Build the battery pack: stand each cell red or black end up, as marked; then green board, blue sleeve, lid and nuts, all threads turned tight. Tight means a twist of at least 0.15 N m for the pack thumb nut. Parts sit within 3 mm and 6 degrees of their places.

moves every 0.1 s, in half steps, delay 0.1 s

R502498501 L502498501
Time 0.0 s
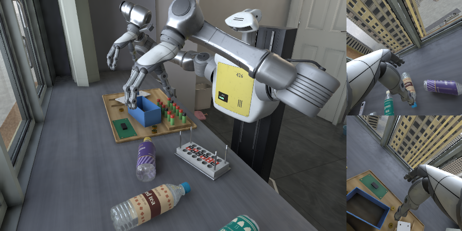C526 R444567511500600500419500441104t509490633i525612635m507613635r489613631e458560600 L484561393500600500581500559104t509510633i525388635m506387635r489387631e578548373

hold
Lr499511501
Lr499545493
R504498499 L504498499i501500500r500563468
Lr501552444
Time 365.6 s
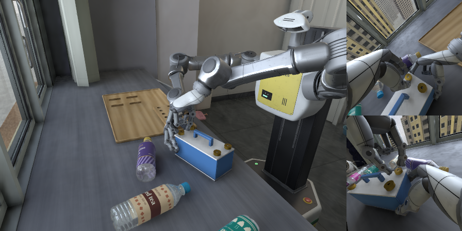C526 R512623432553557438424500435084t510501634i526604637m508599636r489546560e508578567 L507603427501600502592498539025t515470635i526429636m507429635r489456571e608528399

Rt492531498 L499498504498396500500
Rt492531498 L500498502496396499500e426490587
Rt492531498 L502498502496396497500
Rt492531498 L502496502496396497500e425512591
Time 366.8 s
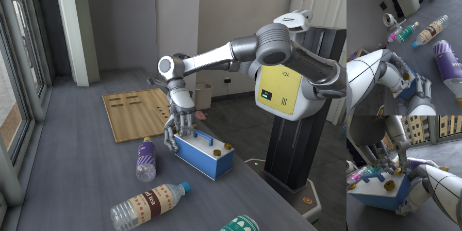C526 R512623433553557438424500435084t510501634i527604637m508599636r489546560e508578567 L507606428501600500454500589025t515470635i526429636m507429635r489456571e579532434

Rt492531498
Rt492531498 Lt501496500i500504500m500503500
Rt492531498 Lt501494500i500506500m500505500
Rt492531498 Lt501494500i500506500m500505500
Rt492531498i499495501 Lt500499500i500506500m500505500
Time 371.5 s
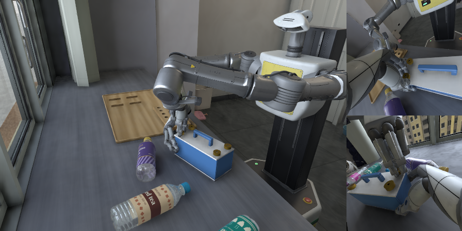C526 R512623433553557438424500435084t510501634i527604637m508599636r489546560e508578567 L506606427502600500480501402016t516465634i527433636m507433635r489454560e583561409

Rt491531498 L504480501498462502500t500501500i499500500m500499500e532484463
Rt491531498 L504492499498420500500t499503500i500497500m500497500r500501503e570480422
Rt491531498 L507496497500398500500t499505500i500496500m500496500r500502506e593476410
Rt492531498 L508496500502394502500i500497500r500502508
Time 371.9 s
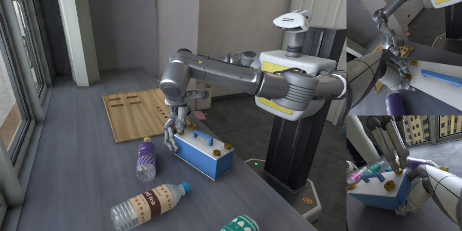C526 R512623433553557438424500435084t510501634i527604637m508599636r489546560e508578567 L506603427502600499509498400018t516466634i526432636m507431635r489454561e590558401

Rt492531498 L506498501502392502500r500502507
Rt492531498 L504498503502394502500r500501505e569432473
Rt492531498 L503498505500400502500
Rt492531498 L506496503500406502500
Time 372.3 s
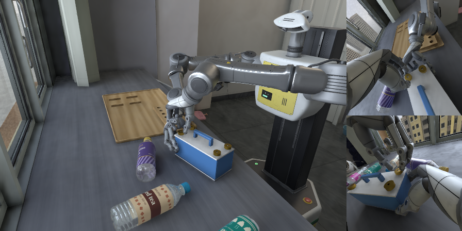C526 R512623432553557438424500435084t510501634i527604637m508599636r489546560e508578567 L507603427503600500576498435025t515470634i526429636m507428635r489457570e608547389

Rt492531498 L506498503499410504500r500500501
Rt492531498 L504498503500410502500
Rt492531498 L501498504500406502500
Rt492531498 L501498504498400502500
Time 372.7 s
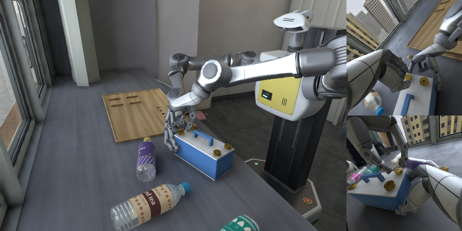C526 R512623433553557438424500435084t510501634i527604637m508599636r489546560e508579567 L507603427502600501600498497025t515470634i526429636m507428635r489457571e613533393

Rt492531498 L502498502498396502500e446474559
Rt492531498 L500498502498394502500
Rt492531498 L500498502496392499500
Rt492531498 L502498502496392497500e421492590
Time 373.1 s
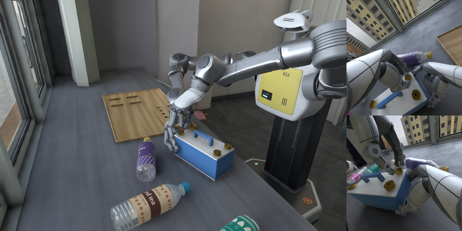C526 R512623432553557438424500435084t510501634i527604637m508599636r489546560e508578567 L507603428501600502575498566025t515470634i526429636m507428635r489457571e604527403

Rt492531498 L502496502496394499500
Rt492531498 L502496502496394499500
Rt492531498 L502498502496392497500e425532591
Rt492531498i499495501 L502500502496392497500
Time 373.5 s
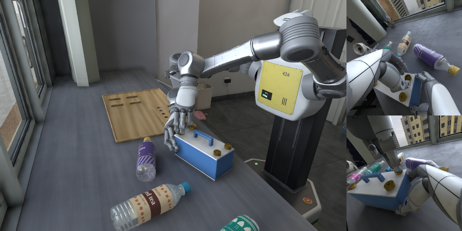C526 R512623433553557438424500435084t510501634i527604637m508599636r489546560e508579567 L507603428500600502506498600025t515470634i526429636m507428635r489457571e589527420

Rt492531498 L502502502496406497500e440540588
Rt492531499 L504514501498446498500
Rt492531498 L504518503498482500500
Rt492531498
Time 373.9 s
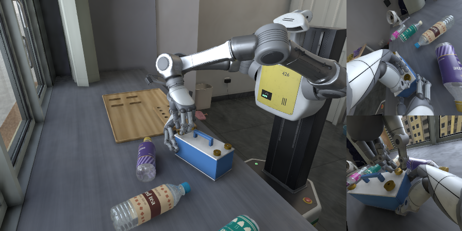C526 R512623433553557438424500435084t510501634i526604637m508599636r489546560e508578567 L506605428501600501447500585025t515470634i526429636m507428635r489457571e578533435

Rt492531498 L502502498
Rt492531498
Rt491531498
Rt491531498i500495501
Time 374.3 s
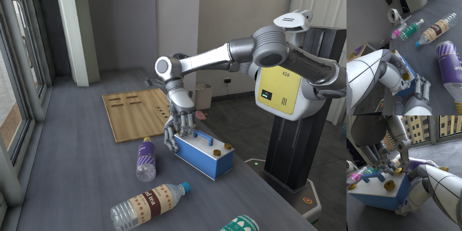C526 R512623433553557438424500435084t510501634i526604637m508599636r489546560e508578567 L506606428501600500446500584025t515470634i526429636m507428635r489457571e578534436

Rt491531498
Rt491531498 L504498499
Rt491531498
Rt491531498
Rt491531498
Rt491531498
Rt491531498 Li500502499
Rt491531498 Lt500497501i500505500m500504501
Rt491531498i501495501 Lt501496500i500505500m500504500
Rt491531498 Lt501496500i499505500m500505500
Rt491531498 Lt501495500i499506500m500506500
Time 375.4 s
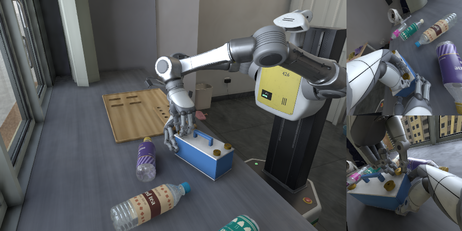C526 R512623433553557438424500435084t510501634i526604637m508599636r489546560e508578567 L506606428501600500446500584019t516467634i526433636m507431636r489457571e578534436

Rt491531498 Lt500497499i499502499m500502499
Rt491531498 Lt501486495i499507497m500506496r500500498
Rt491531498 Lt503474490i498512495m499511494r500500497
Rt491531498 Lt503470488i497515495m499514494r500500497
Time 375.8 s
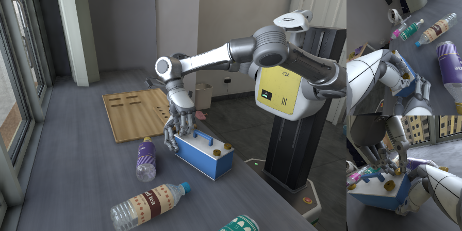C526 R512623433553557438424500435084t510501634i527604637m508599636r489546560e508578567 L506606428501600500446500584015t516466634i526435635m507433635r489457570e578534436

Rt491531498 L504498499500530500500t503472488r500500497e513486488
Rt491531498 L505498497502572500500t503472488i497516494r500500497
Rt491531498 L507496497502596500500t502472488r500500497
Rt491531498 L505498497502602502500t502471488i498515494r500500497e559464430
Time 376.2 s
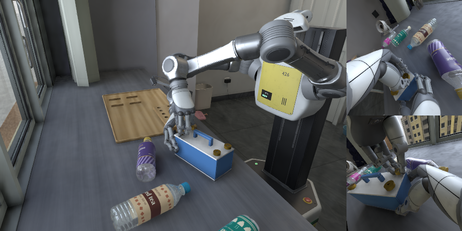C526 R512623433553557438424500435084t510501634i527604637m508599636r489546560e508578567 L507607428501600500486500599013t516465634i526436635m506435635r489457566e584527428

Rt491531498 L504498499502604502500t502471488r500499497
Rt491531498 L504496499502606500500t502471488r500499497
Rt491531498 L505498497502606500500t502471489e566502413
Rt491531498 L505498497502604500500t502471489r500499498
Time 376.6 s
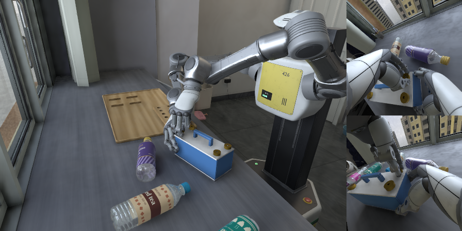C526 R512623433553557438424500435084t510501634i527604637m508599636r489546560e508578567 L507607428501600500550499586013t516465634i526436635m506435635r489456562e594524416

Rt491531498 L505498497502604500500t502471488m500511495e563522421
Rt491531498 L505498497504604501500t502471488r500499499
Rt491531498 L505498497504600503500t502471488r500498499e546526444
Rt491531498i500495501 L503498496504594503500t502472488
